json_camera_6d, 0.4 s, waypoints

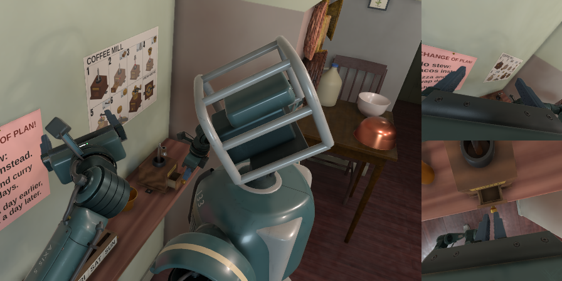R -88 129 1331, -35 73 59, 37 -47 80, 10. L -247 -21 672, -45 -46 77, 87 -41 27, 110. Base. Camera 901, 10 -84 -53
{"right": {"position": [-0.088, 0.129, 1.331], "rotation": [-0.863, -0.493, 0.106, 0.368, -0.471, 0.802], "gripper": 0.010}, "left": {"position": [-0.247, -0.021, 0.672], "rotation": [-0.190, -0.792, -0.580, 0.875, -0.405, 0.266], "gripper": 0.110}, "base": [0.000, 0.000, 0.000]}

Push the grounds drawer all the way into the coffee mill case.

{"right": {"position": [-0.077, 0.156, 1.351], "rotation": [-0.828, -0.558, 0.056, 0.366, -0.462, 0.807], "gripper": 0.000}, "left": {"position": [-0.247, -0.022, 0.672], "rotation": [-0.191, -0.793, -0.579, 0.875, -0.405, 0.266], "gripper": 0.110}, "base": [0.000, 0.000, -0.001]}
